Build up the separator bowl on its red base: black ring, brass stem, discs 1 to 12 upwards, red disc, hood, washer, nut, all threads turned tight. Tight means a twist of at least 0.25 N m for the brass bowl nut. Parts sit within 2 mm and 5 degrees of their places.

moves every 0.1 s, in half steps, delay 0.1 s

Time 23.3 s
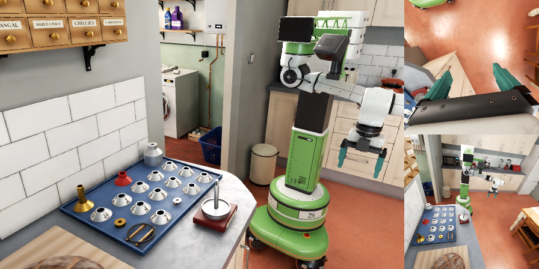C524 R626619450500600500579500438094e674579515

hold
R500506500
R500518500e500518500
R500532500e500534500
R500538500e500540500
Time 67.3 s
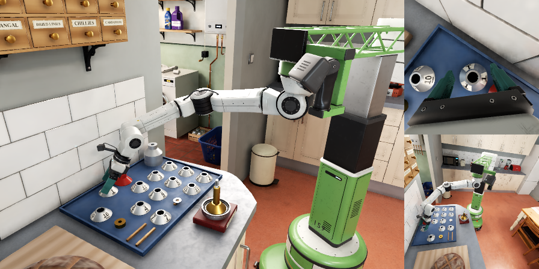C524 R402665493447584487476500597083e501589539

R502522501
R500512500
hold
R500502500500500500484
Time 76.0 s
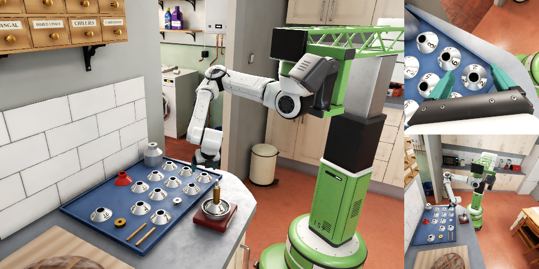C524 R502660523487584553597500524084e517569563

R501530498
R503536499
R503534499
R500528500
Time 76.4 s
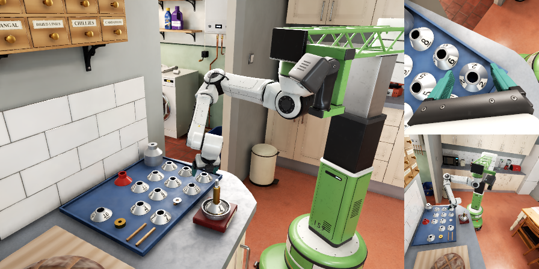C524 R503666523487584553597500524084e516573562

R500522500
hold
R500502500
R500502500500500500484
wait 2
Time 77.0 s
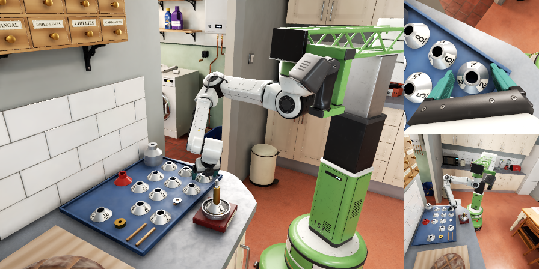C524 R502670523487584553597500524084e515576561

hold
hold
hold
R500490500
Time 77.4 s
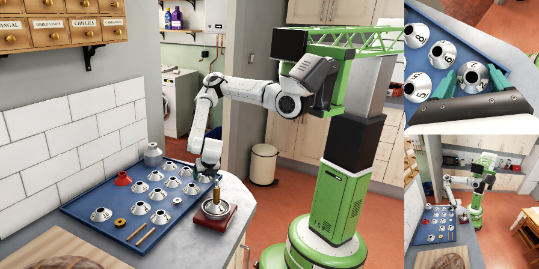C524 R503670522487584553597500524073e515576561

R500470500
R502444489500496500500
R505424470500486500500
R504418448500476500500
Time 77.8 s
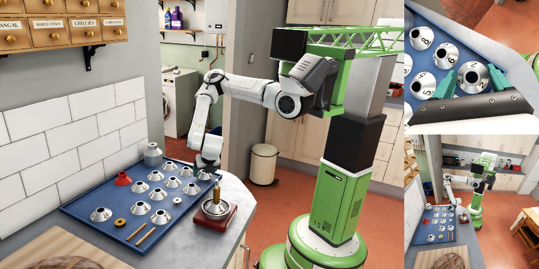C524 R503663522486584553597500525073e516572562

R507426432500468500500
R508436423500464500500
R510442419500464500500
R510442419500464500500
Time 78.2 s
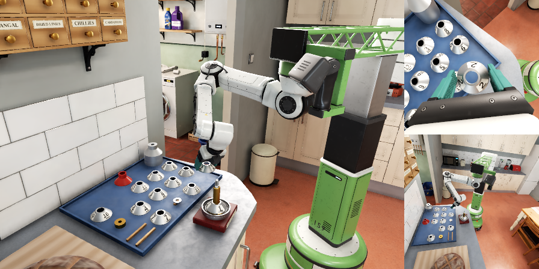C524 R504646506473584547587500549073e508560550

R509440418500462500500
R508442420500462500500
R510448419500464500500
R511458418500464500500
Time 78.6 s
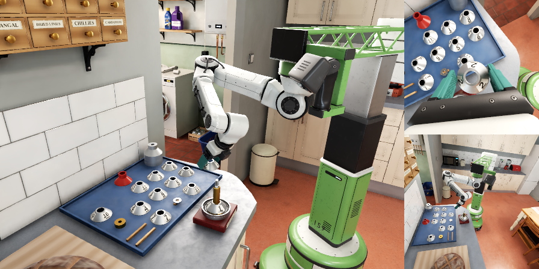C524 R506634489461584538571500571073e502553536

R511466418500464500500
R509478418500462500500
R510492419500462500500
R512512425500466500500
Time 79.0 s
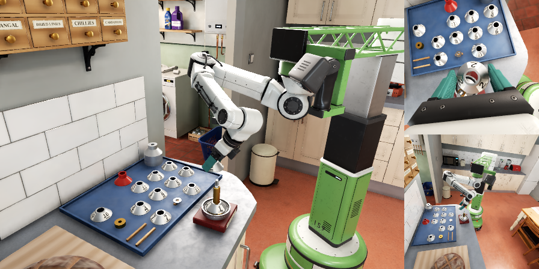C524 R508628473453584528552500586073e498550524

R509536437500472500500
R505552458500482500500
R503552480
R502538497498498499500e495522485
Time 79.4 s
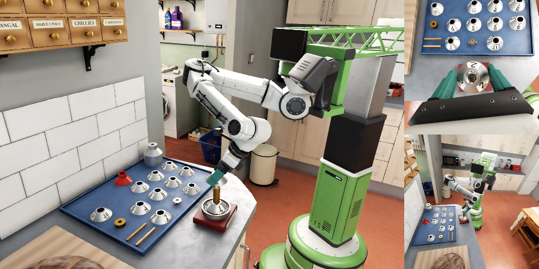C524 R510634460448584518533499594073e494555511

R502518501
hold
R500500500
hold
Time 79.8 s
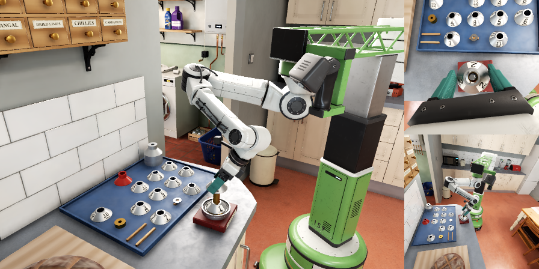C524 R510639459449584517532500595073e493558509

R500504500
R502514501
R502528501
R500542500
R500552500
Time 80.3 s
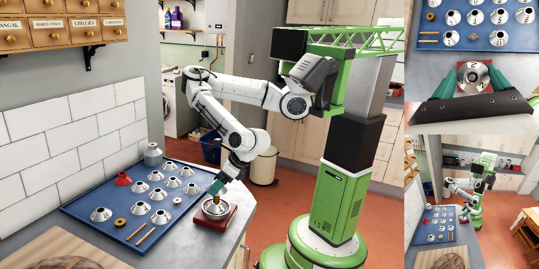C524 R510642459449584517532500595073e493560508

R500556500
R502552501
R503542499
R500530500
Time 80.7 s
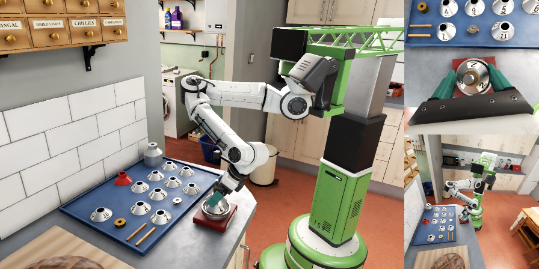C524 R510654459449584518532500595073e492569506

R500520500
R500512500500500500511
hold
hold
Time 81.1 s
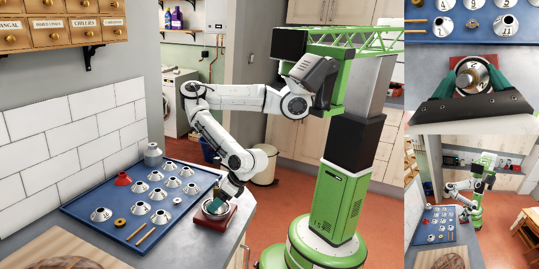C524 R510659459449584517532500595073e491573505

hold
hold
hold
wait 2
R502480501
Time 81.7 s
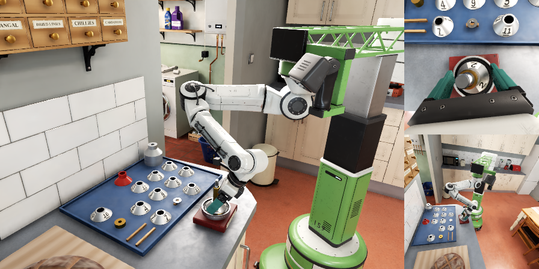C524 R510659459449584517532500595084e491573505

R499456502
R495428504
R488414511
R468426532e520422569
